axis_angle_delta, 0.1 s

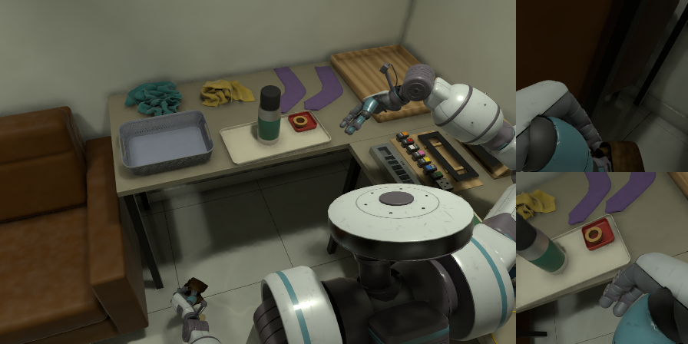R 675 -203 1056, -15 75 -64, 78 -31 -54, 91, tips 21 2 153, 30 114 155, 6 114 155. L 650 396 273, 65 -45 -61, -58 -82 -2, 0, tips 25 -53 153, 23 -81 153, 9 -56 79. Base. Camera -178 373 1890, 65 -21 -73, -28 -96 2

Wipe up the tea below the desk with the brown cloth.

right position: 0.0 0.0 0.0; rotation: 0.80 0.43 0.43 0.1; gripper: 9.1; thumb: 0.0 0.1 0.0; index: 0.0 0.0 0.0; middle: 0.0 0.0 0.0
left position: -1.4 0.3 -5.3; rotation: 0.21 0.56 -0.80 2.5; thumb: 0.4 -4.4 -2.6; index: 0.8 4.1 -1.9; middle: 0.0 0.0 0.0
base: 0.0 0.0 0.0
